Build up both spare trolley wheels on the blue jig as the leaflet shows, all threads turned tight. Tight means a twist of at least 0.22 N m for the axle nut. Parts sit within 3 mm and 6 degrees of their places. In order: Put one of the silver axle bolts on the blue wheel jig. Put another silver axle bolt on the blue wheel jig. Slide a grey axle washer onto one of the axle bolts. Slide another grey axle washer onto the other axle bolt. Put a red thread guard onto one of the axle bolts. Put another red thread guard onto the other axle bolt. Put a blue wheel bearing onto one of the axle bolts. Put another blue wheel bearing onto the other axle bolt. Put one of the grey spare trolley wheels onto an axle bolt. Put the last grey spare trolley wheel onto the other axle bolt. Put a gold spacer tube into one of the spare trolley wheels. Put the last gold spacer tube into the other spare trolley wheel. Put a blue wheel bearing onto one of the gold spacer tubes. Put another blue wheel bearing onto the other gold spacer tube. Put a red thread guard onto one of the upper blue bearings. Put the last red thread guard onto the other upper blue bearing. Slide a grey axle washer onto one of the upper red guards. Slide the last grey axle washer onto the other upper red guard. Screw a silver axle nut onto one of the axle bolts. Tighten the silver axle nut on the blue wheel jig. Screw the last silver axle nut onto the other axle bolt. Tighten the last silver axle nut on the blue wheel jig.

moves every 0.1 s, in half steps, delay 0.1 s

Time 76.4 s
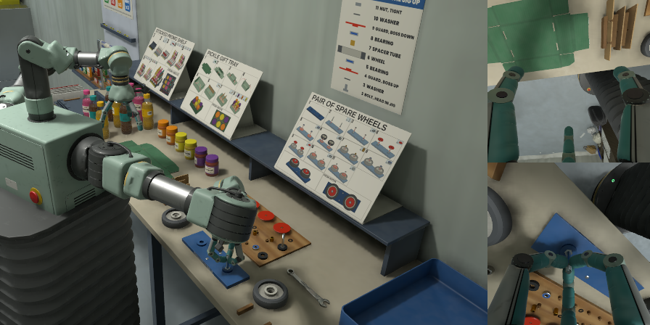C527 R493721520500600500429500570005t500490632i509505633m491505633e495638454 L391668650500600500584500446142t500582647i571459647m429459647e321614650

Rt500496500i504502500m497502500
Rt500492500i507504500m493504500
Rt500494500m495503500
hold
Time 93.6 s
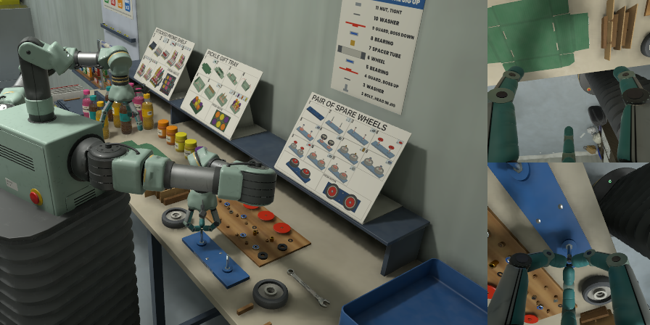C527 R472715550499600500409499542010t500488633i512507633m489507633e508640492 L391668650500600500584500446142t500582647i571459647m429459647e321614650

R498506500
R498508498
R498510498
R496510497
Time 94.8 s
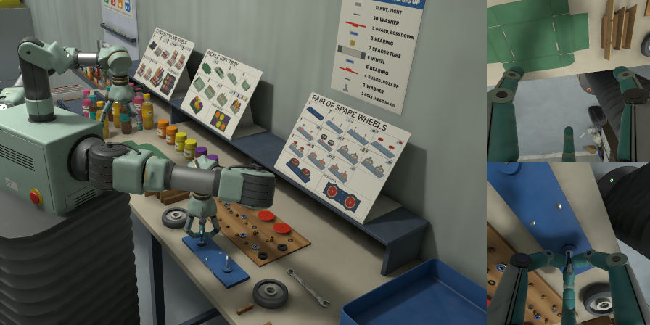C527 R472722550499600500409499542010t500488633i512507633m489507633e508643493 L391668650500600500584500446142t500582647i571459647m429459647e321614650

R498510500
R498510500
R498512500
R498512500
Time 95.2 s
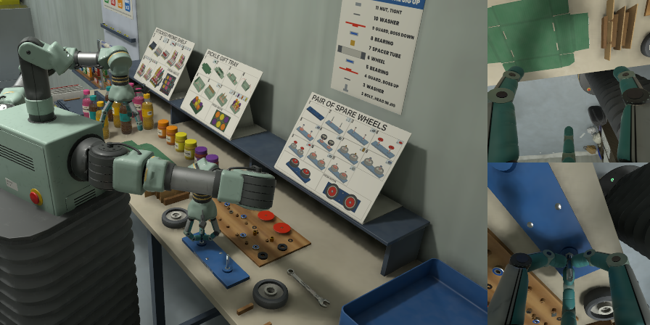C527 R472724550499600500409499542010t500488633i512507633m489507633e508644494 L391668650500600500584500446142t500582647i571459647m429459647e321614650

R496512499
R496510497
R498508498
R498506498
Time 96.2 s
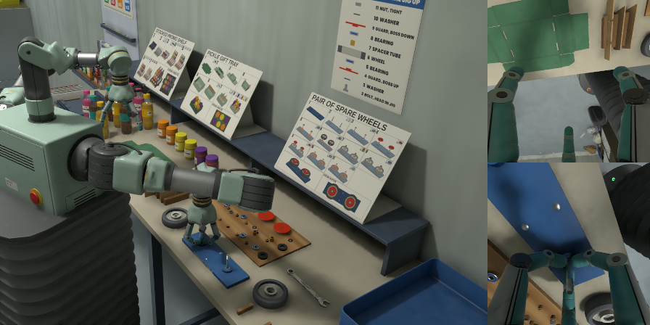C527 R472728550499600500409499542010t500488633i512507633m489507633e508646494 L391668650500600500584500446142t500582647i571459647m429459647e321614650

Rt500500501i499500500m501500500
Rt500498500i501501500m499501500
Rt500497500i503502500m497502500
Rt500495500i504502500m496502500
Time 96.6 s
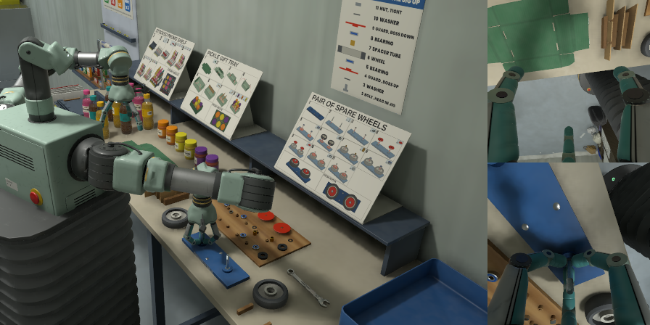C527 R472728550499600500409499542011t500487633i512507633m489507633e508646494 L391668650500600500584500446142t500582647i571459647m429459647e321614650

Rt500495500i504502500m496502500
hold
Rm498501500
hold
hold
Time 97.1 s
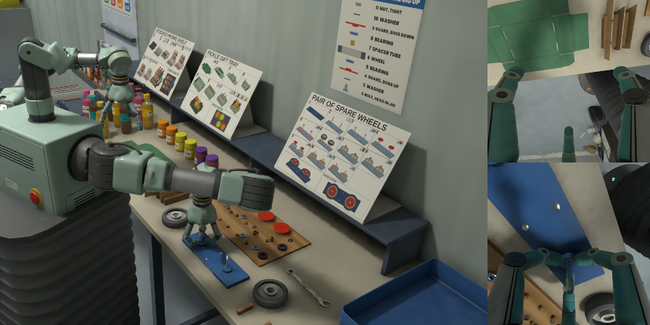C527 R472728550499600500409499542021t500481633i516509633m484509633e508646494 L391668650500600500584500446142t500582647i571459647m429459647e321614650

R498490500
R498476498
R498462498
R498450498
R498446500e503472496
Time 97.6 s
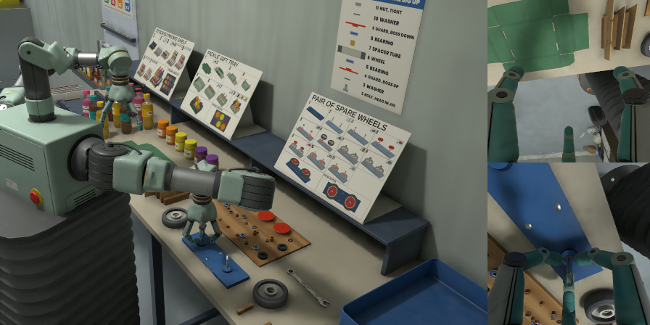C527 R472724550499600500409499542022t500481633i516509633m484510633e508645494 L391668650500600500584500446142t500582647i571459647m429459647e321614650

R498442500e503470496
R507448505e503472496
R524458515e502476500
R548472531
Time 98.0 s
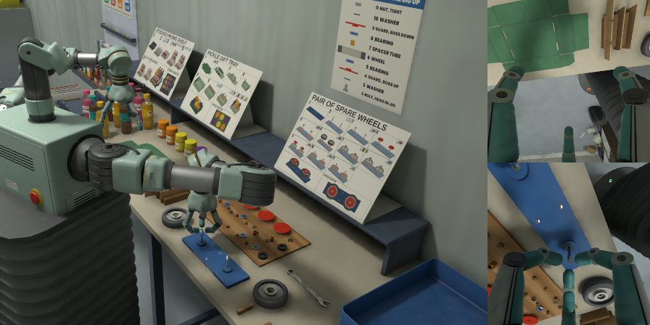C527 R472715551499600500409499542022t500481633i516509633m484510633e508640492 L391668650500600500584500446142t500582647i571459647m429459647e321614650

R573486544
R588492554
R595496557
R595496557
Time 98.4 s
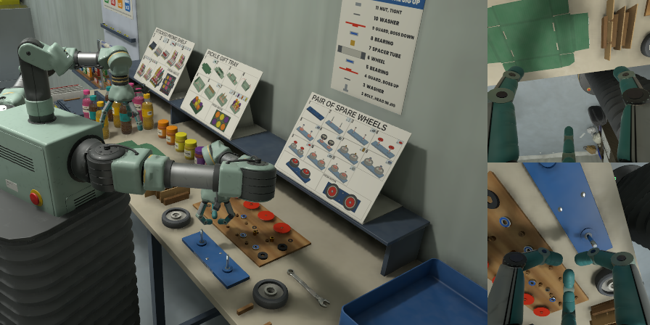C527 R484712558499600500409499542022t500481633i516509633m484510633e509637493 L391668650500600500584500446142t500582647i571459647m429459647e321614650

R595496557
R591504556
R588520554
R575536544
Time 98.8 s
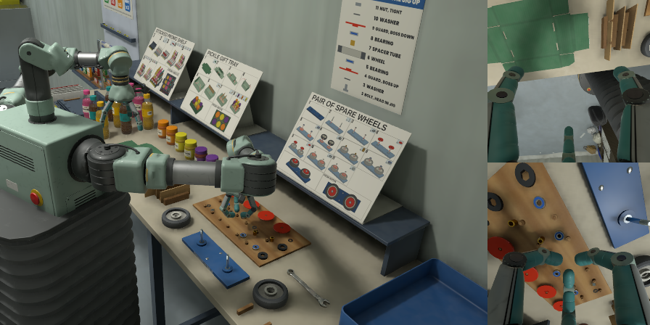C527 R502712568499600500409499542022t500481633i516509633m484510633e509637500 L391668650500600500584500446142t500582647i571459647m429459647e321614650

R556548534
R536546521
R519538511
R509522505
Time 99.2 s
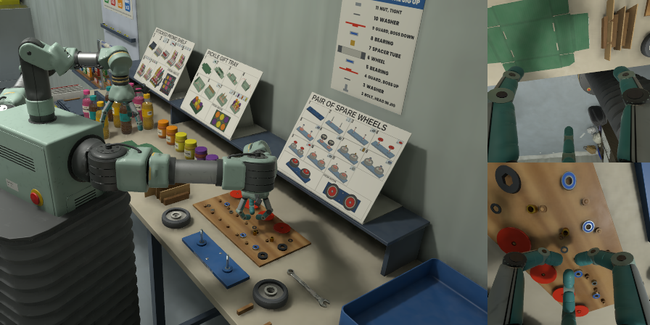C527 R514720575499600500409499542022t500481633i516509633m484510633e509640508 L391668650500600500584500446142t500582647i571459647m429459647e321614650

hold
R498502500
R496498497500500498500
hold
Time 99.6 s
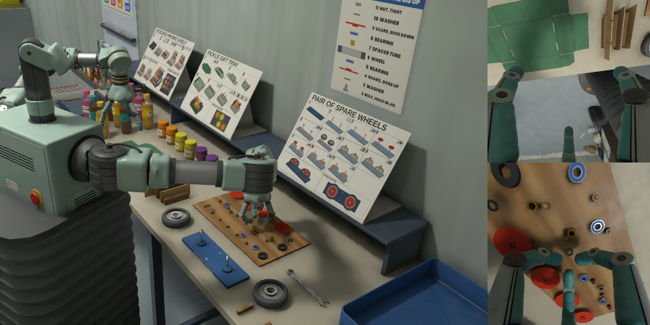C527 R515723576499600500409499542022t500481633i516509633m484510633e509642509 L391668650500600500584500446142t500582647i571459647m429459647e321614650

hold
hold
R498504500
R498514500
R498520500e498506514
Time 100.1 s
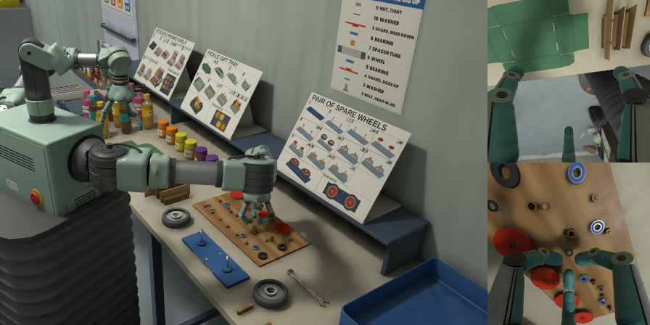C527 R515723576500600500409500542022t500481633i516509633m484510633e509642509 L391668650500600500584500446142t500582647i571459647m429459647e321614650

R498520500
R498520500
R496520499
R496516499
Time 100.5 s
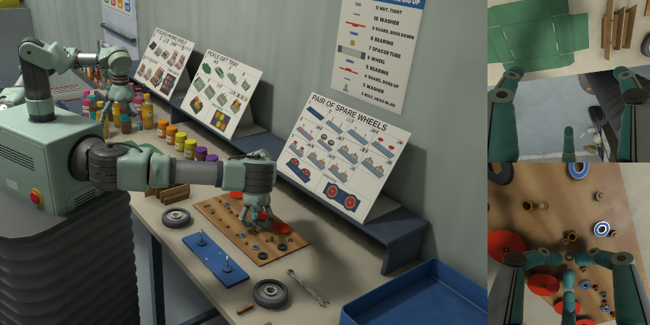C527 R515728576500600500409500542022t500481633i516509633m484510633e509643510 L391668650500600500584500446142t500582647i571459647m429459647e321614650

R498508500
hold
hold
hold
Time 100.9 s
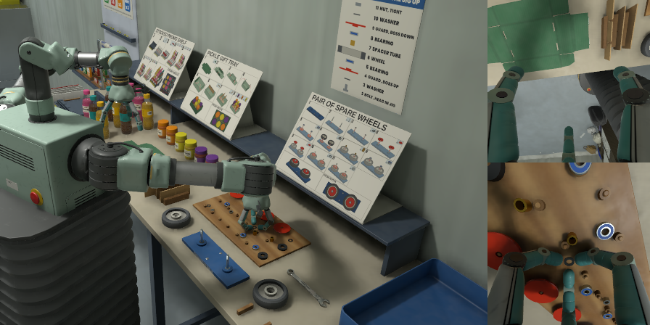C527 R515730576500600500409500542022t500481633i516509633m484510633e508645511 L391668650500600500584500446142t500582647i571459647m429459647e321614650

Rt500505500i496498500m504497500
hold
R498498498t500505500i496498500m504498500
Rt500504500i496497500m505498500
R498500498t500504500i496497500m504498500
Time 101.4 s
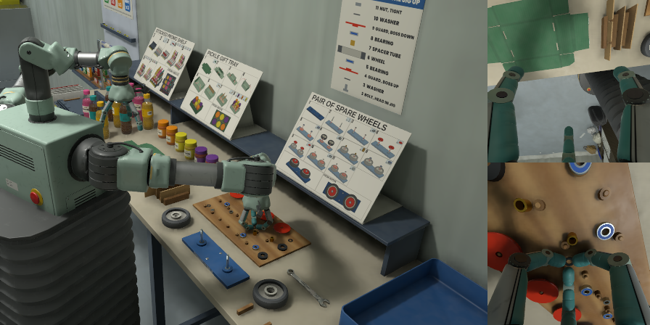C527 R515730576500600500409500542012t500487633i512507633m487507633e508645511 L391668650500600500584500446142t500582647i571459647m429459647e321614650

Rt500504500i496497500m504498500
Rt500501499i498499498m502499498
R498500500t500503497i495497496m505497496
hold
